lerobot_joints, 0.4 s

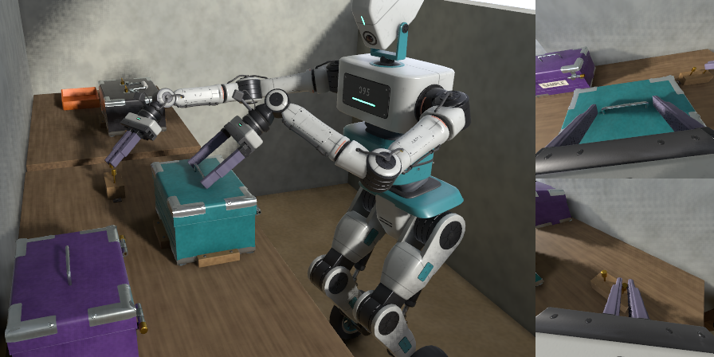R joints 76 37 -63 41 -90 42 -26, 802 -364 85, 77 25 -58, 31 -95 0, 13. L joints 71 14 -55 86 -151 80 44, 690 29 168, 78 -15 -60, -19 -98 0, 128. Torso joints 258. Base. Camera 1209 1209 698, -48 -79 -39, -86 52 1
{"right_j1.pos": 75.7, "right_j2.pos": 37.0, "right_j3.pos": -63.2, "right_j4.pos": 41.1, "right_j5.pos": -90.2, "right_j6.pos": 41.7, "right_j7.pos": -26.0, "right_grip.pos": 10, "left_j1.pos": 71.1, "left_j2.pos": 13.5, "left_j3.pos": -55.4, "left_j4.pos": 86.2, "left_j5.pos": -151.3, "left_j6.pos": 79.8, "left_j7.pos": 44.2, "left_grip.pos": 100, "t1.pos": 258.4, "forward.pos": 0.0, "left.pos": 0.0, "turn_left.pos": 0.0}

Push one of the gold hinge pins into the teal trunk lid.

{"right_j1.pos": 76.7, "right_j2.pos": 37.4, "right_j3.pos": -63.6, "right_j4.pos": 41.8, "right_j5.pos": -90.7, "right_j6.pos": 42.6, "right_j7.pos": -24.9, "right_grip.pos": 0, "left_j1.pos": 72.1, "left_j2.pos": 13.3, "left_j3.pos": -55.0, "left_j4.pos": 86.1, "left_j5.pos": -150.7, "left_j6.pos": 80.6, "left_j7.pos": 43.9, "left_grip.pos": 100, "t1.pos": 258.5, "forward.pos": 0.0, "left.pos": 0.0, "turn_left.pos": 0.0}
